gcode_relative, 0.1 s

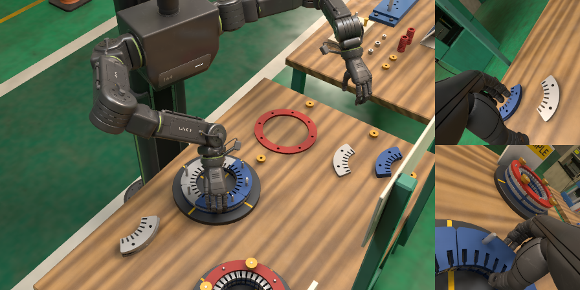R 510 -131 49, 0 0 -100, 90 -44 1, 44, tips 13 11 105, 17 68 105, 4 67 106, -11 65 102, -23 71 92. L 501 368 197, 0 -1 -100, -99 16 0, 58, tips 12 -4 105, 18 -74 105, 3 -74 105, -11 -75 102, -22 -73 92. Base. Camera 1207 -614 1172, -57 39 -72, 57 82 -1

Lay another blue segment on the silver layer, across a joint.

T1 G91 G1 X0.0 Y-0.3 Z12.5 A0.0 B0.0 C0.0 S51.4
T1 M100 (thumb) 0.0 -3.8 0.0
T1 M100 (index) 0.1 2.6 0.0
T1 M100 (middle) 0.0 2.6 0.3
T1 M100 (ring) 0.0 3.1 0.0
T1 M100 (little) 0.5 1.6 0.0
T2 G91 G1 X26.9 Y6.7 Z-20.1 A0.1 B0.1 C4.5 S57.9
